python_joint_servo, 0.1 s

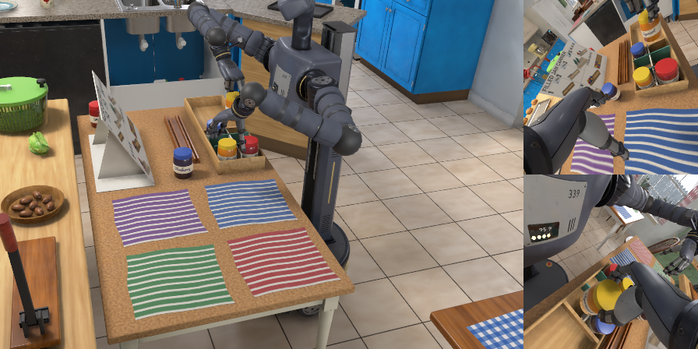R joints 117 41 -93 129 127 -53 -21, 300 -19 205, 0 0 -100, -23 97 0, 58, tips 14 10 124, 24 83 125, 6 84 125, -10 43 56, -22 42 51. L joints 81 75 -57 104 117 -85 -37, 450 321 212, 0 0 -100, -35 94 0, 96, tips 15 12 123, 21 -106 124, 4 -106 125, -13 -107 122, -28 -104 102. Torso joints 583. Base. Camera 1034 1752 1035, -37 -77 -52, -91 41 5
right.servo_j([2.040, 0.717, -1.632, 2.254, 2.213, -0.927, -0.361])
right.gripper.move(0.058)
right.move_thumb(0.014, 0.010, 0.124)
right.move_index(0.024, 0.083, 0.125)
right.move_middle(0.006, 0.084, 0.125)
right.move_ring(-0.010, 0.043, 0.056)
right.move_little(-0.022, 0.042, 0.051)
left.servo_j([1.420, 1.314, -0.996, 1.808, 2.045, -1.489, -0.647])
left.gripper.move(0.096)
left.move_thumb(0.015, 0.012, 0.123)
left.move_index(0.021, -0.106, 0.124)
left.move_middle(0.004, -0.106, 0.125)
left.move_ring(-0.013, -0.107, 0.122)
left.move_little(-0.028, -0.104, 0.102)
torso.move(0.583)
base.move(0.000, 0.000, 0.000)

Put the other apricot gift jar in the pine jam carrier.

right.servo_j([2.005, 0.699, -1.666, 2.288, 2.154, -0.872, -0.353])
right.gripper.move(0.043)
right.move_thumb(0.015, 0.034, 0.120)
right.move_index(0.023, 0.071, 0.124)
right.move_middle(0.006, 0.071, 0.123)
left.servo_j([1.421, 1.312, -0.996, 1.810, 2.044, -1.489, -0.644])
